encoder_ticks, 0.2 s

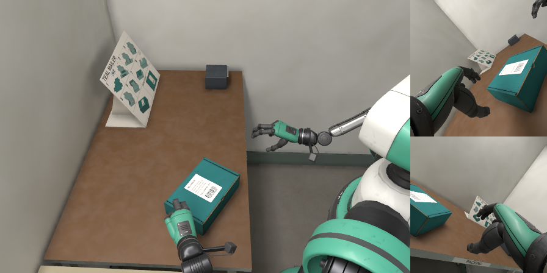R joints -7 84 -33 124 105 33 -39, 447 -248 141, 67 26 -70, 66 23 72, 73, tips 15 3 124, 24 90 125, 7 91 125, -10 40 66, -22 39 59. L joints -4 59 -15 120 -125 15 173, 479 187 144, 51 -29 -81, -65 49 -58, 73, tips 15 -3 124, 24 -91 125, 6 -91 125, -10 -40 66, -21 -39 60. Torso joints 315. Base. Camera 95 554 1028, 43 -56 -71, -80 -60 -2
1964,3003,1669,3455,3244,2422,1599,73,15,3,124,24,90,125,7,91,125,-10,40,66,-22,39,59,2001,2714,1874,3410,625,2215,4014,73,15,-3,124,24,-91,125,6,-91,125,-10,-40,66,-21,-39,60,315,0,0,2048

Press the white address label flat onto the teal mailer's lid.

1964,3002,1669,3455,3244,2422,1597,73,15,3,124,24,90,125,7,91,125,-10,41,66,-21,39,58,1826,2611,2032,3437,607,2169,3961,73,15,-3,124,24,-91,125,6,-91,125,-10,-40,67,-21,-39,59,316,0,0,2048
